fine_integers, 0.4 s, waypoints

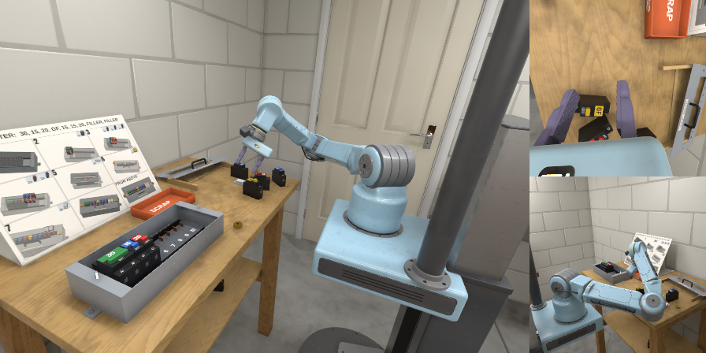R 495 21 1047, 31 46 -83, 90 15 41, 50. Camera 104 747 1325, 35 -86 -37, -91 -40 6
49546,2050,104718,-18110,-23529,-8954,5021

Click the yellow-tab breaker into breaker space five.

48935,-3023,101918,-19914,-17931,-7776,5021
